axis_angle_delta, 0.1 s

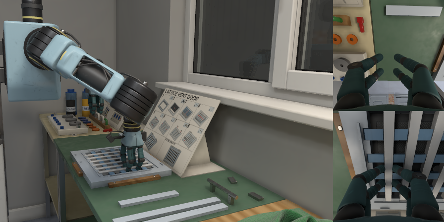R 342 -139 25, 0 0 -100, -1 100 0, 10, tips 19 -13 131, 19 14 131, -19 13 131, -19 -13 131. L 353 374 136, 0 0 -100, 0 -100 0, 21, tips 19 19 131, 19 -19 131, -19 -19 131, -19 19 131. Base. Camera -47 -1134 421, 46 87 -18, 89 -46 3

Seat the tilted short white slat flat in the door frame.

right position: 0.0 0.0 0.0; rotation: 0.51 0.13 -0.85 0.1; gripper: 0.0; thumb: 0.0 0.0 -0.1; index: 0.0 -0.1 0.0; middle: 0.0 -0.1 0.0; ring: 0.0 0.1 0.0
left position: 0.0 0.0 0.0; rotation: 0.99 -0.11 -0.02 0.1; gripper: 2.2; thumb: 0.0 0.0 0.0; index: 0.0 0.0 0.0; middle: 0.0 0.0 0.0; ring: 0.0 -0.1 0.0
base: 0.0 0.0 0.0
